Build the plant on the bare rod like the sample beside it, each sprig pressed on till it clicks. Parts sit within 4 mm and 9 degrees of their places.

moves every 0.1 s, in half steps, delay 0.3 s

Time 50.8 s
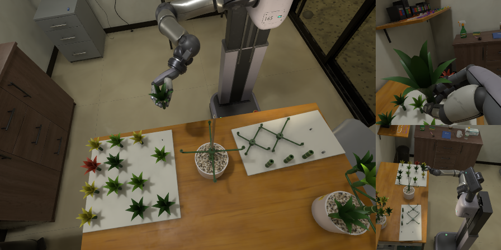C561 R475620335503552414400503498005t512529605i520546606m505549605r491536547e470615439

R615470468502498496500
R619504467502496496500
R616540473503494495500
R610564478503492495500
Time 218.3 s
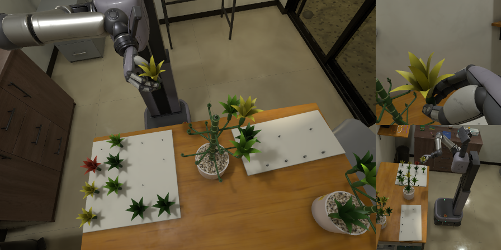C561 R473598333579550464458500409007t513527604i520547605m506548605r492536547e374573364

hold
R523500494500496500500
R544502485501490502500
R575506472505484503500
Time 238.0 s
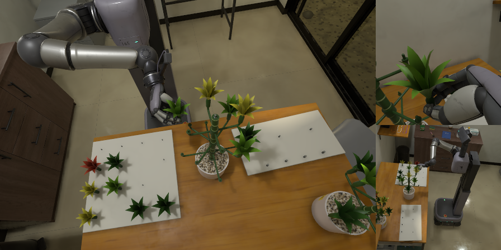C561 R485622320574555461449506414006t511529604i520546605m505548605r491536547e391584357

hold
hold
R500500503t502508498m500495498
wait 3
R514500502499500498500
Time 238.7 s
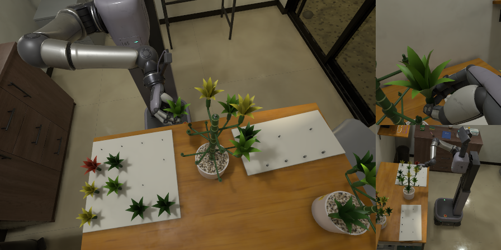C561 R485623320574555461449506414006t512528604i520546605m505548605r491536547e391584357

R527504499500500497500
R534506498500500497500
R533508500500500497500
R526506500
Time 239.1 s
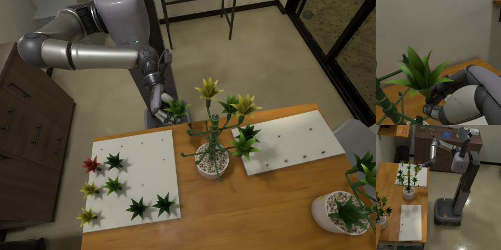C561 R485623320574554460449506414006t512528604i520546605m506547605r491536547e392584357

R516506500499500498500
R508502501
Ri500496499m499496498
hold
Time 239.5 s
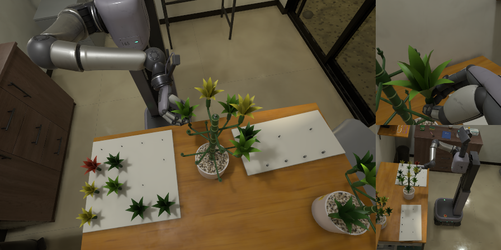C561 R491624320575553461450507414007t512527604i520546605m506547605r491536547e397586356

hold
R501502502
R501506502
R501508502
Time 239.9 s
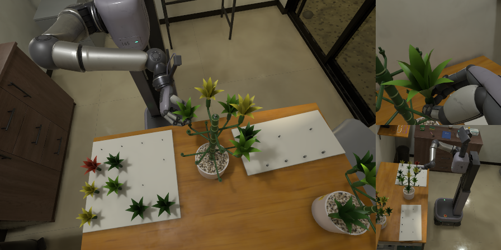C561 R491624320575553460450507414007t512527604i521547606m505548605r491536547e398586356

R500508503
R500510503
R500510503e500512497
R500510503
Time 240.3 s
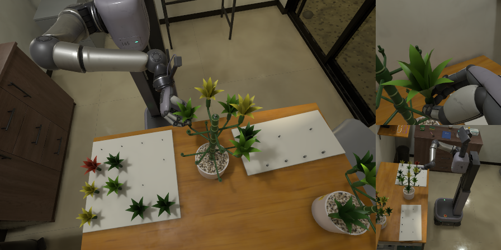C561 R491626320575553460450507414007t512527604i521547606m505548605r491536547e398587356

R500510503
R500508503
R500508503
R501506502
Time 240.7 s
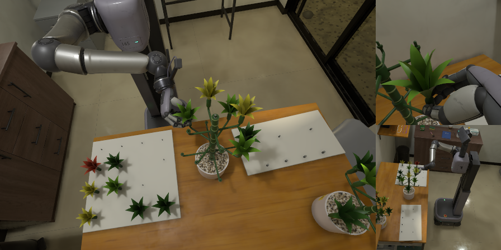C561 R491628320575553460450507414007t512527604i521547606m505548605r491536547e398589356

hold
hold
hold
R497508502t501512496i498494497
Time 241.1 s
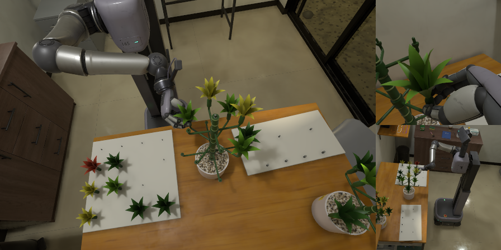C561 R491629320575553460450507414007t512527604i521547606m505548605r491536547e398589356

R497518502t502518493i497491496m500492496
R497524502t502519493i497490496
R500524503t502519493i498489496m499490495
R500526503i498489496
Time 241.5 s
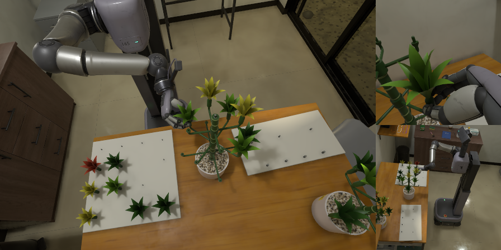C561 R491630320575553460450507414007t512528604i520547605m505548605r491536547e398590356

R501526502
hold
hold
hold
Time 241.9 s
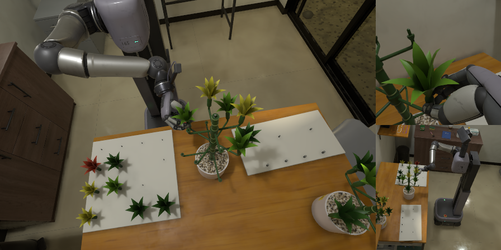C561 R491632320575552460450507414006t514528604i521547606m504548605r491536547e398591355

hold
R504496499t498519493m501491496
R505480496t498514495i497492497m500493497
R506478495t499505499i499497499m500498499
Rt501499500i500501500m499500500
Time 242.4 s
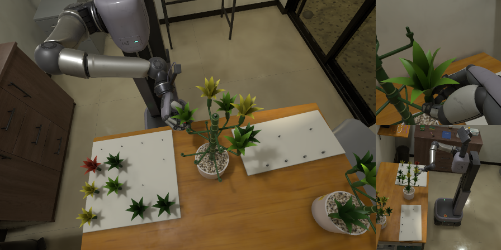C561 R490633320575552460450507414006t515528604i521547606m504548605r491536547e398591355

Rt502498500i501502500m500502500
Rt501497500i500503500m500504500
R501498502t501496500i500504500m500505500
R501498502t499495500i499507500m500506500r500499504
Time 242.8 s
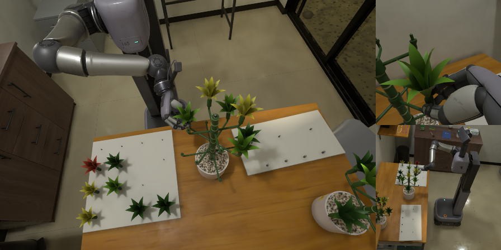C561 R491630320575553460450507414010t514526604i521549606m504549605r491536547e398589356

Rt499499500m501504500
Rt498500500i499503499r501499504
Rr501499505
R500498503t499497500i499504500m501504500
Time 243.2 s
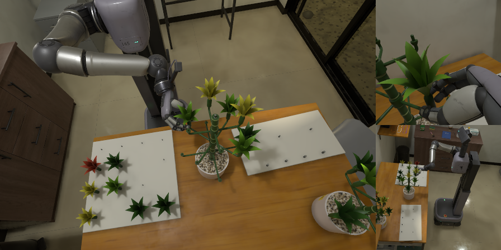C561 R491630320575553460450507414020t514522604i521555606m504555605r491535550e398589356

R487494510t500496500i500505500m500505500r500500504
R474490515t500496500m500504500r500500502
R459502519500504500500i500502500
R449522520499506498500
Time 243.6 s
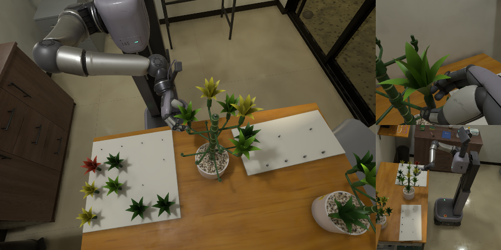C561 R491630320575553460450507414025t513521604i520558605m505558605r492534555e398589356

R434548519498512501500e459524494
R421568519498516501500
R411582519500518500500
R406586520500518500500
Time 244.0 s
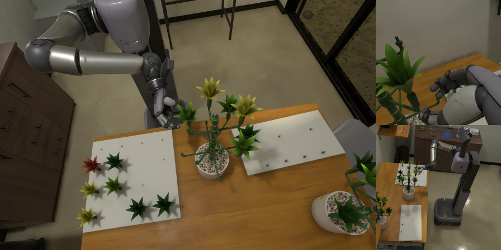C561 R484631323574552458448507415028t513519604i520560605m505560605r492534556e393588356

R406590520500520500500
R405590519498520501500
R407592517497520502500
R407590517496520501500
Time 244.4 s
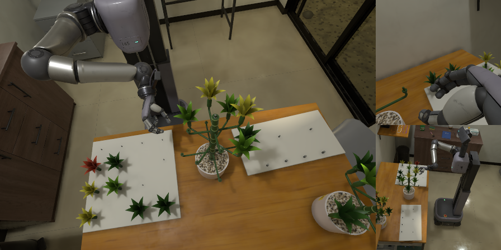C561 R466647326569552450438507422029t513519604i520560605m505560605r492534556e383597354

R406590520496520501500
R403586523496520501500
R400580525497522502500e460558514
R397574528497524502500e457554516
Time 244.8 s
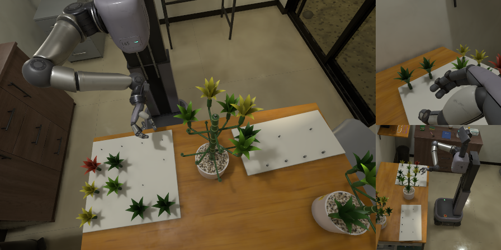C561 R449663328562551441429505430029t513519604i520560605m505560605r492534556e377605355

R392566524497526502500
R387560515497526502500
R387554495497528502500
R391550474497528502500
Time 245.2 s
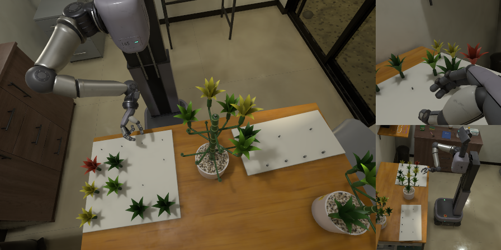C561 R430677332552551432420503440029t513519604i520560605m505560605r492534556e370614357

R409548449498524501500
R434544435498520501500
R467534435498514501500
R489524447
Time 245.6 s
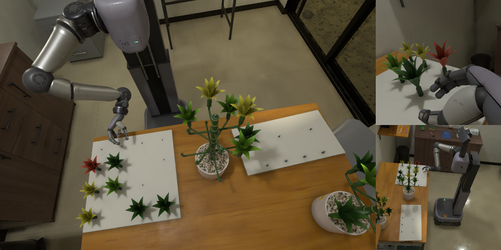C561 R412685330541550424412501453029t513519604i520560605m505560605r492534556e363617360

R504512469
R503504488
R503500498
hold
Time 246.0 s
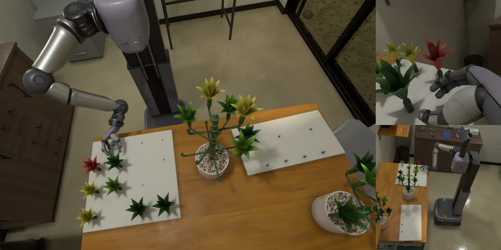C561 R406692319535549421409500459029t513519604i520560605m505560605r492534556e362619361

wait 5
R504498502
hold
hold
R501498502
